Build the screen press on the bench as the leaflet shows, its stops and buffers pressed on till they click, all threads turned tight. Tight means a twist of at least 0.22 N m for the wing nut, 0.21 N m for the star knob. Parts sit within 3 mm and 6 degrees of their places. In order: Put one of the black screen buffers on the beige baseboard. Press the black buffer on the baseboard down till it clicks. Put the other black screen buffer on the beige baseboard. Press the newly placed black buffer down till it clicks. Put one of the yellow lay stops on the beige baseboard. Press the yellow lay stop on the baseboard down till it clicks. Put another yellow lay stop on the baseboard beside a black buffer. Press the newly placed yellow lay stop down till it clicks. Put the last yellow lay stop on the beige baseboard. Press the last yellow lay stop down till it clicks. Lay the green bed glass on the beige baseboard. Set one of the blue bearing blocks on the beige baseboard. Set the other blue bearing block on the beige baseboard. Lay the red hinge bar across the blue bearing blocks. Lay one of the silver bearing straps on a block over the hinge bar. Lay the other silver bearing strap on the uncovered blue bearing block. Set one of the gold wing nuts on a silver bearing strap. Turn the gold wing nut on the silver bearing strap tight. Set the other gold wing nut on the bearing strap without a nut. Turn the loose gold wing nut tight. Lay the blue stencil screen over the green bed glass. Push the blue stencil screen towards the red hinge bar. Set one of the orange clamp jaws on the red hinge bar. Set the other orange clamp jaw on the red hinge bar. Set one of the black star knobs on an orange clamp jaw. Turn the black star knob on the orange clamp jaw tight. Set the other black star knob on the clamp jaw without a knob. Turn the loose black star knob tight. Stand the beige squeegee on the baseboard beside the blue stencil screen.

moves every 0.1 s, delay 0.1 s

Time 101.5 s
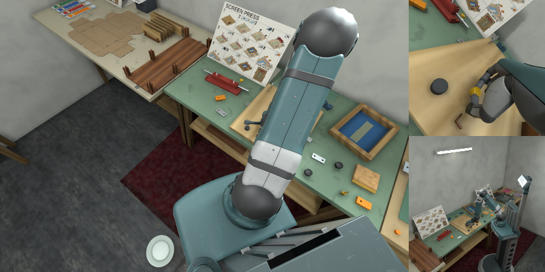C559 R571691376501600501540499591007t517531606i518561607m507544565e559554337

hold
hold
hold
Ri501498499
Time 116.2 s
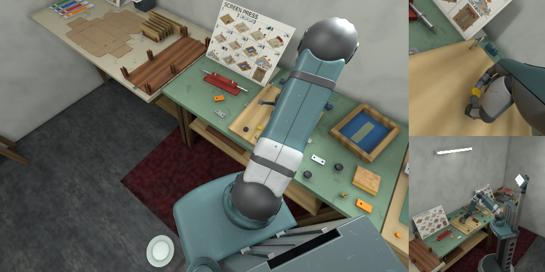C560 R587691396500600501546499589008t517529606i518559608m506545564e560560335

R499501500
hold
R500502501500500500500
Rt499501500i501495497
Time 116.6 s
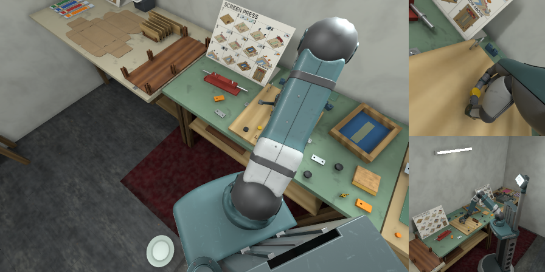C560 R587691396500600501546499589008t517529606i518559608m506545564e560560335

hold
R500502500
R500504500
hold
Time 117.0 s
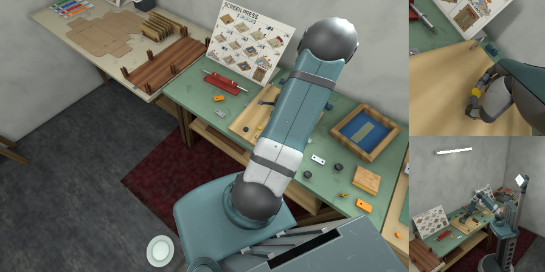C560 R587691396500600501546499589009t517528607i518559608m506545564e560560335

R500504500
hold
hold
Rt500501499i501496498
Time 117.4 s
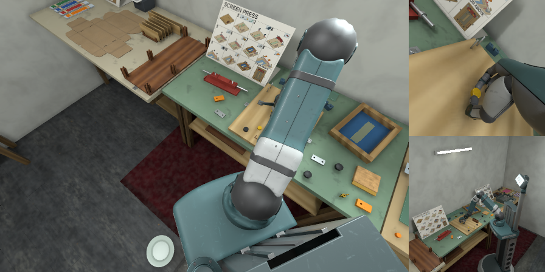C560 R587692396500600501546499589009t516528607i518559608m506545564e560561335

Ri500499500
Rt500499500i500501500
Rt500496500i500503500
Rt499494502i499505500
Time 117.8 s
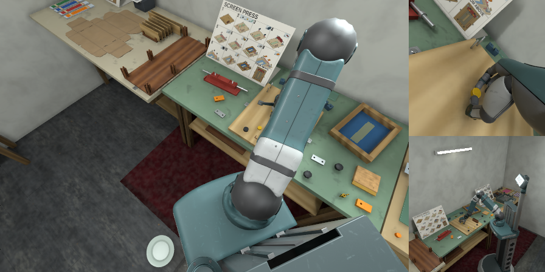C560 R587692396500600501546499589009t516528607i518560608m506545564e560561336

Rt500495500i499509499m500499504
Rt501500500i499507500m500499507
Rt501502499i499503500m500499507
R501500501m500500505
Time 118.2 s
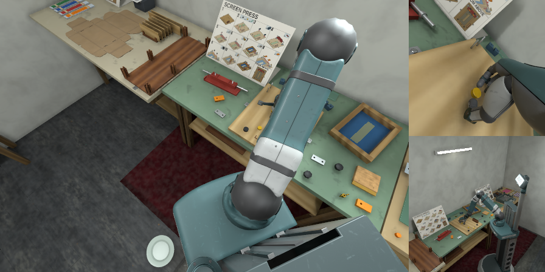C560 R587692396500600501546499589018t516523607i517568607m506544568e560561336

R501495501i500499500m500500503
R501490501m500500502
R500493500
R500498500m500500501
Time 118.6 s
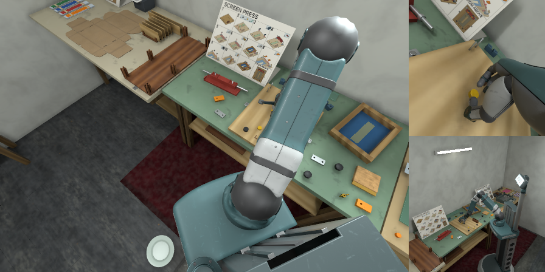C560 R587690396500600501546499589016t517525607i517568608m506544573e560559334

hold
hold
hold
hold
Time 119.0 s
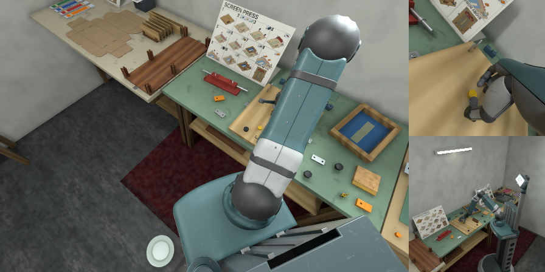C560 R587688397500600501546499589015t517526607i517568608m506544574e560558334

R502503502
R502503502
hold
R501502502
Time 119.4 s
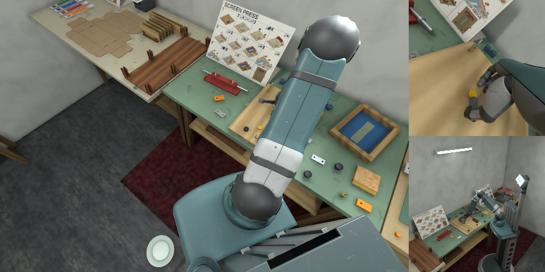C560 R588689397500600501546499589015t517526607i517568608m506544574e560559335

hold
hold
Rt501505500i501495500
hold
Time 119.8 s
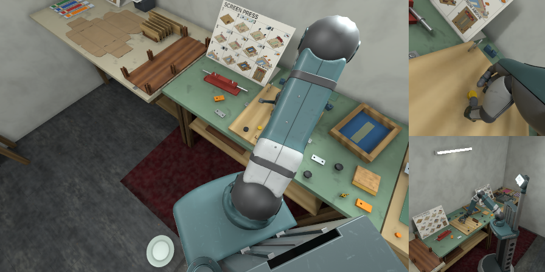C560 R587689397500600501546499589015t517526607i517568608m506544574e560559334

Ri501495500
Ri500495500
Rt500501500i500495500
Rt500502500i500495500
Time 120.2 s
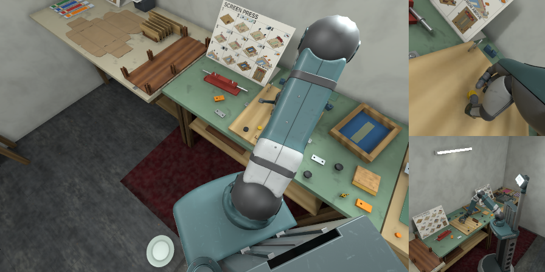C560 R587689397500600501546499589008t518530607i518562608m506544574e560559334

Rt500503500i501495500
Rt500504500i501495500
Rt500504500i501495500
Rt500504500i500495500
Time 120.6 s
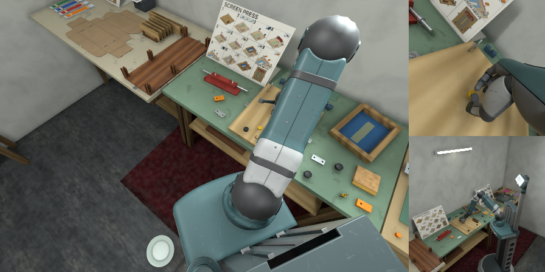C560 R587689397500600501546499589002t518533607i519556608m506544574e560559334

hold
Rt500503499
Rt500503499i500499499
Rt500504499
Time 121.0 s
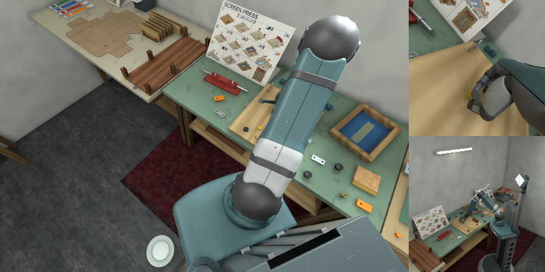C560 R587689397500600501546499589000t518538606i519552608m506544574e560559334

Rt500504500
Rt500504500
Rt500501499i500498499
Rt500501498i500497498m500500497
Ri501496498
R500501499m500500497
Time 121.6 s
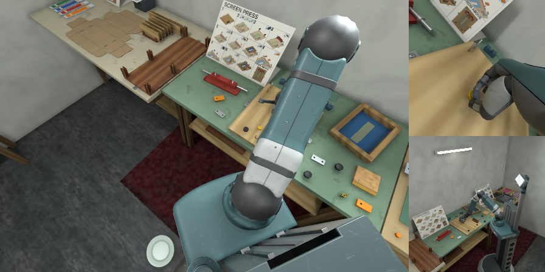C560 R587689397500600501546499589000t517540606i519552608m506544573e560559334

Rm500500497
R500501500i500498499
Rm500500498
hold
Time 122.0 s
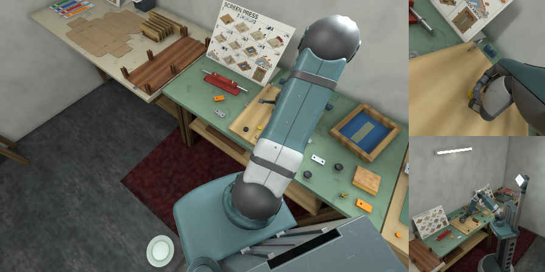C560 R587689396500600501546499589000t517539606i519551607m506544569e560559334

hold
R501504499
R501507499
R501509499
R500509500i500499499
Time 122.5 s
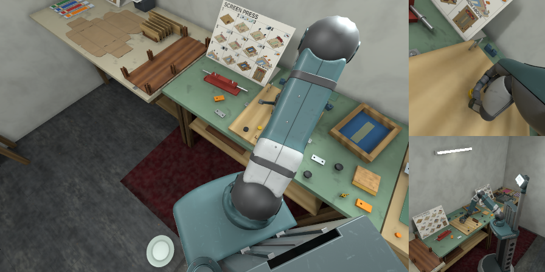C560 R587690396500600501546499589000t517539606i519550607m507544569e560559334

R500510500i501498499
R501512500t501503499i501497499m500500498
R501512500m500500497
hold
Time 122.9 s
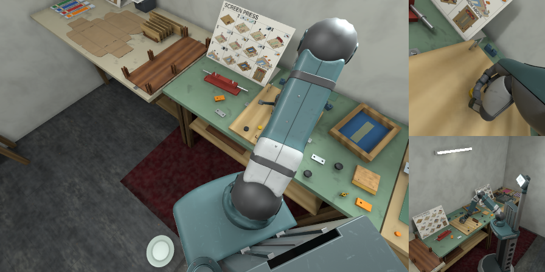C560 R588690398501600502546498589000t517540605i520551606m507544568e562560338

Rm500501498
hold
R503510501
R503502501
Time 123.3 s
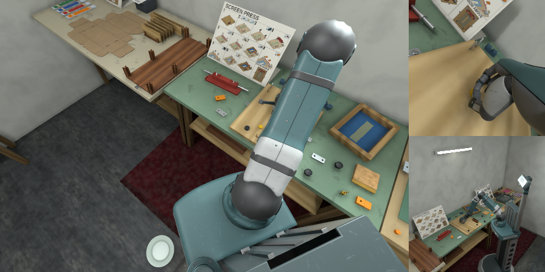C559 R590690401501600502546498589000t517540605i520551606m507545565e565562342

R504493501
R505486502
R505483501i500497499m500500499
R503489500
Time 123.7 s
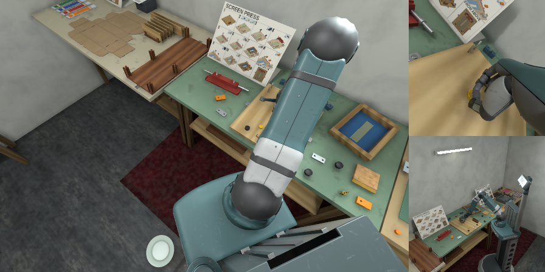C559 R590686401500600501546499589000t518540606i520550607m506545565e564559340

hold
R501500499
hold
Rt500502499i500498499
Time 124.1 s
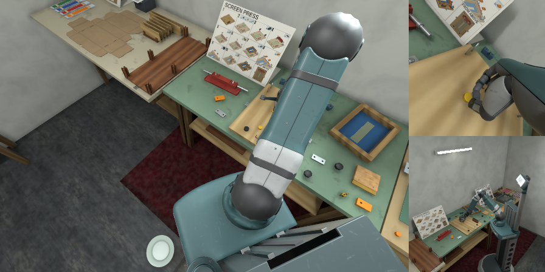C560 R588684398500600501546499589000t518539606i520550607m507545564e560557334

Rm500499502
R499499496m500499503
R499498496i500499499
R500499499t500501499m500500502
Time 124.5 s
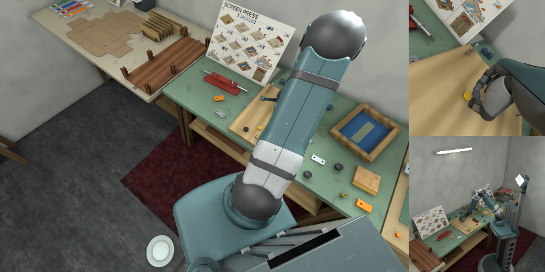C560 R587684396500600501546499589000t517539606i520550607m507544566e559555331

R501501501
hold
hold
hold
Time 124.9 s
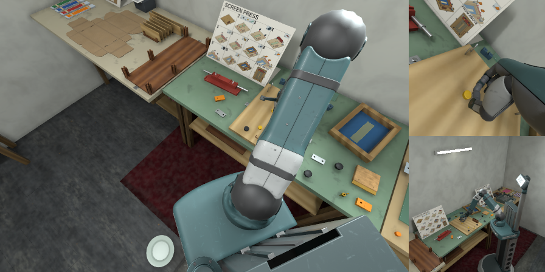C560 R588683397500600501546499589000t517539606i519551607m507544567e560555333

Rt501501501i500501502
Rt501492510i498512512m500500502
Rt500476518i496533519
Rt497458517i496547514m500500505
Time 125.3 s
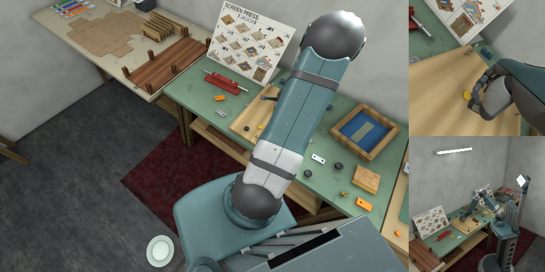C560 R588683398500600501546499589001t518535612i518558616m507544568e560555334

Rt497459508i498540504m500500505
Rt499474500i500522497
Rt499487497i500509497
hold
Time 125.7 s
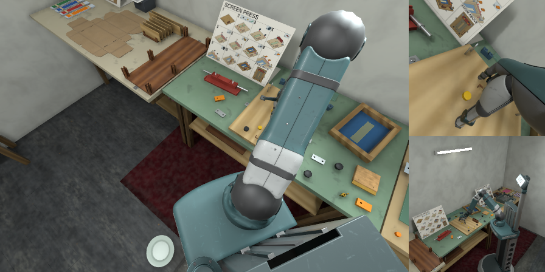C560 R588683397500600501546499589066t516492624i515602625m507544574e559555332

Ri500504499
hold
R500497500t500509501i500495500
R500485500i500489501
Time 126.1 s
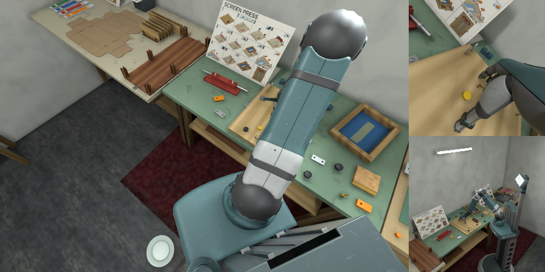C560 R587683395500600501546499589071t515489623i515605624m507544574e558555330

R500473500t500508501i500492501
R500463500
R500461501t500505501i500495501m500500499
R501467501t500501500i500499500m500500501
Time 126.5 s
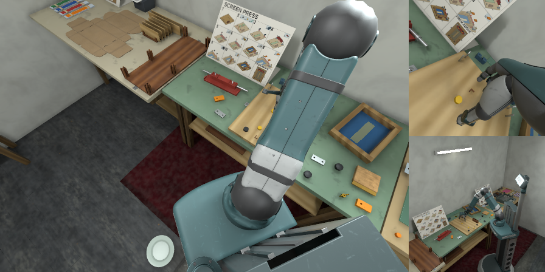C560 R587671395500600501546499589057t515498624i515595625m507544574e555548324

R501478501t500504501i500496501m500500499
R502490502t500505500i500495500m500500497
hold
Rm500500497
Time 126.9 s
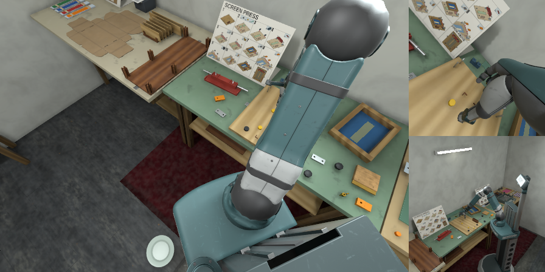C560 R588661397500600502546498589048t515503625i515589626m507544572e554543321

Rt500496499i500505499m500500503
hold
hold
Ri500502500
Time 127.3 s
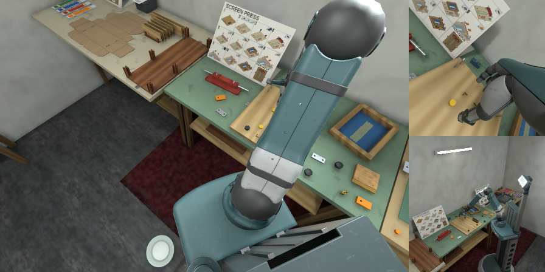C559 R590661400500600501546499589052t515501624i515592625m507544574e557544326

hold
hold
hold
hold
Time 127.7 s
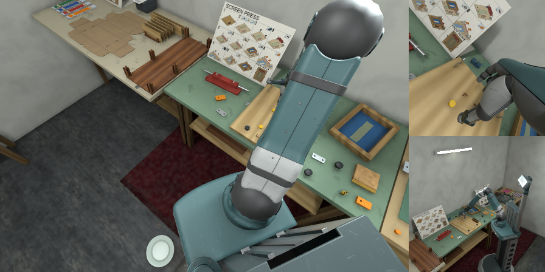C559 R590662400500600501546499589053t515500624i515593625m507544574e557545326

hold
hold
hold
hold
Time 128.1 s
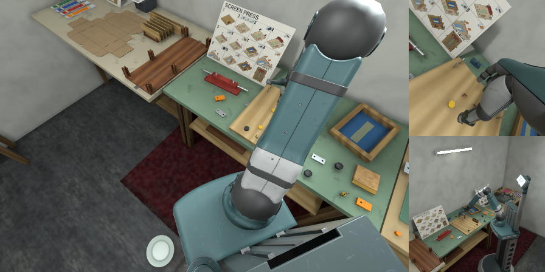C560 R589663398500600501546499589053t515500624i515593625m507544574e555544322

R501500498
hold
hold
hold
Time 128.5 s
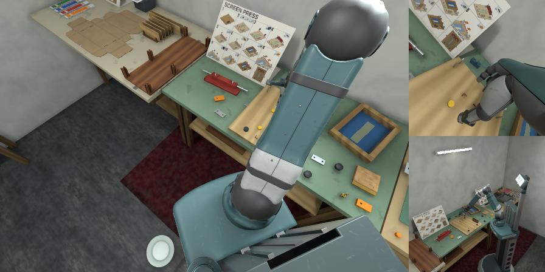C560 R587663396500600501546499589053t515500624i515593625m507544574e552543319

hold
R501501501 B500500501
B500500507
B500500518
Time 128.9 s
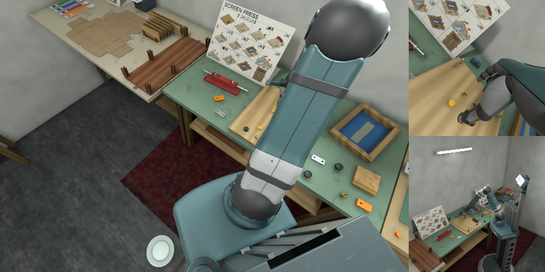C560 R587662396500600501546499589053t515500624i515593625m507544574e553543319

B500500530
B500500541
R501503502 B500500551
B500500560
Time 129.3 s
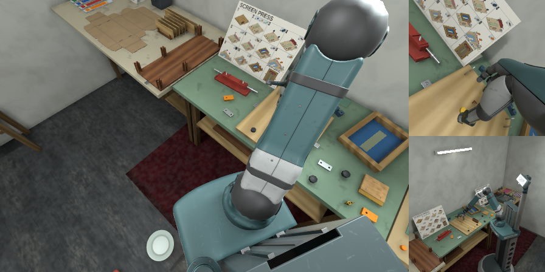C560 R588662397500600501546499589053t515500624i515593625m507544574e554543320

B500500568
B500500574
B500500578
R500501501 B500500581
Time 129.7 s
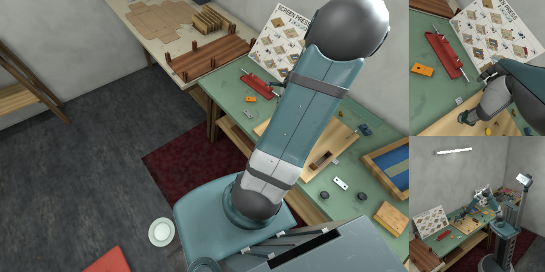C560 R587662395500600501546499589053t515500624i515593625m507544574e554543318

B500500582
B500500582
B500500580
B500500576
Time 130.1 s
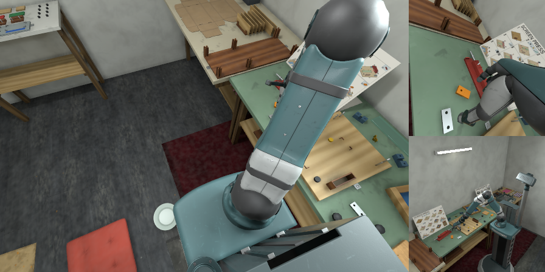C560 R587662395500600501546499589053t515500624i515593625m507544574e553543317

B500500571
B500500564
B500500556
R500501500 B500500547
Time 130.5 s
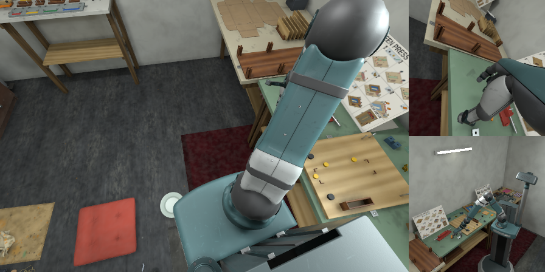C560 R587663395500600501546499589053t515500624i515593625m507544574e553543317

R501501500 B500500536
B500500526
B501500514
R501501500
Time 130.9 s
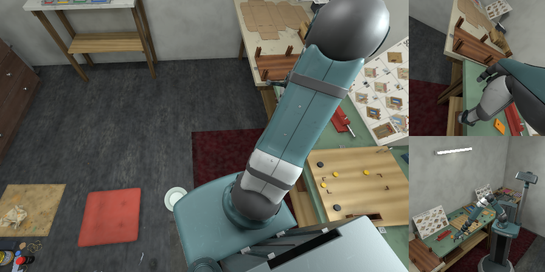C560 R587662395500600501546499589053t515500624i515593625m507544574e552543318

hold
hold
R500501499
hold
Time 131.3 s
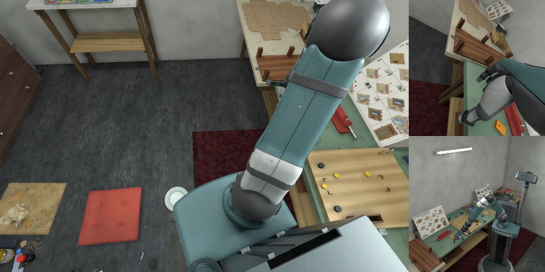C560 R587662395500600501546499589053t515500624i515593625m507544574e552543318

hold
hold
B497500500
B488500499
B475500497
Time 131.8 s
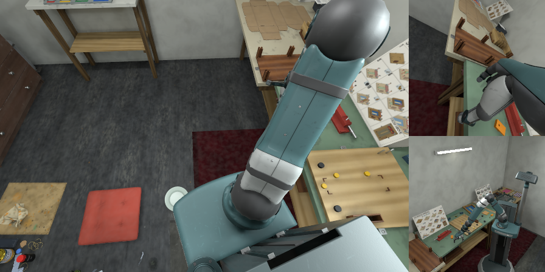C560 R587663395500600501546499589053t515500624i515593625m507544574e552543318

B462500495
B451500493
B443501492
B437501491
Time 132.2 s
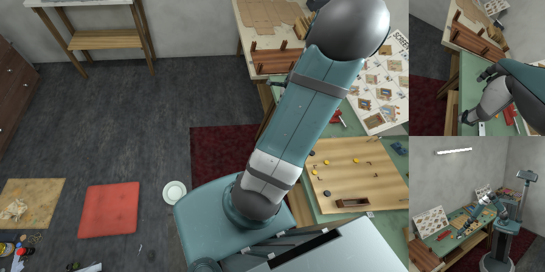C560 R587663395500600501546499589053t515500624i515593625m507544574e551543320

B434501492
B434500494
B438500494
B445500493
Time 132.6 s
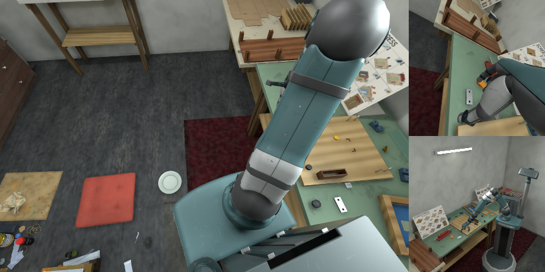C560 R587662395500600501546499589053t515500624i515593625m507544574e550543321

B455500493
B466500495
B480500497
B492500498
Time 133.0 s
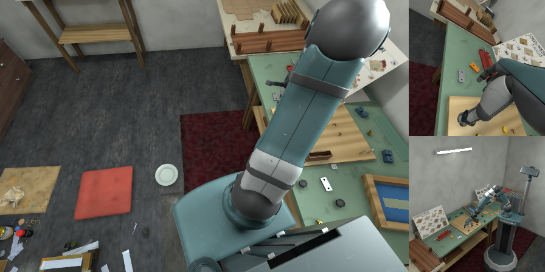C560 R587662395500600501546499589053t515500624i515593625m507544574e551543319

B500500496
B501500491
B501500485
B500500478
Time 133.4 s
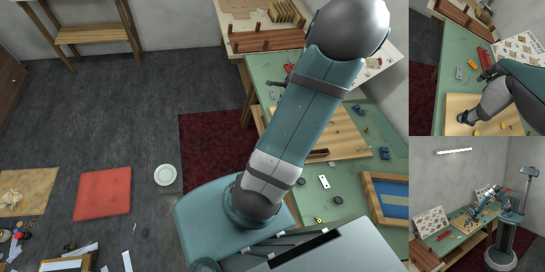C560 R587663395500600501546499589053t515500624i515593625m507544574e551543318

B500500471
B500500465
R501501499 B500500460
B500500454
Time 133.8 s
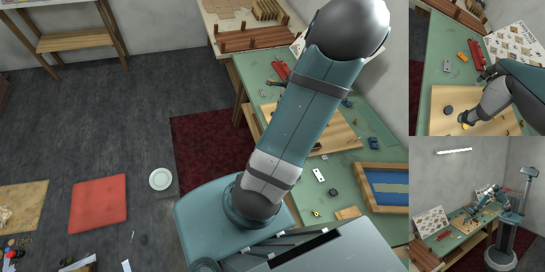C560 R587663395500600501546499589053t515500624i515593625m507544574e551543318

R501501500500500500500 B500500449
B500500443
B500500439
B500500434
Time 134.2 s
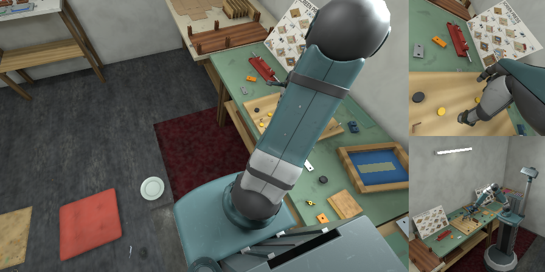C560 R587663395500600501546499589053t515500624i515593625m507544574e550543318

B500500430
B500500426
B500500423
R501501499 B500500420
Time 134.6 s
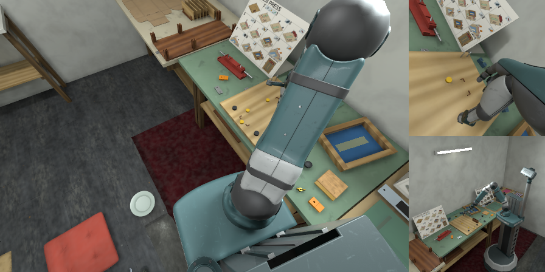C560 R587663395500600501546499589053t515500624i515593625m507544574e550543318

B500500417
B500500415
B500500413
B500500411
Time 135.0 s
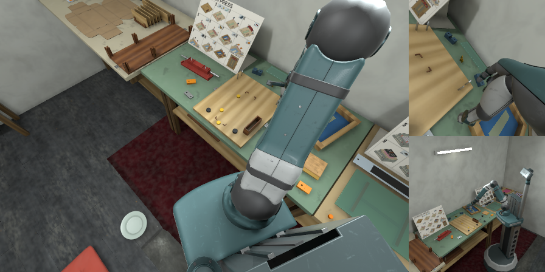C560 R588663395500600501546499589053t515500624i515593625m507544574e550543318

B500500410
B499500410
B499500411
B500500411
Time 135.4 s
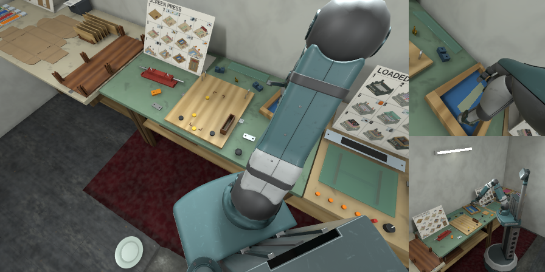C560 R588663395500600501546499589053t515500624i515593625m507544574e550543318

B500500411
B500500413
B500500415
B500500418
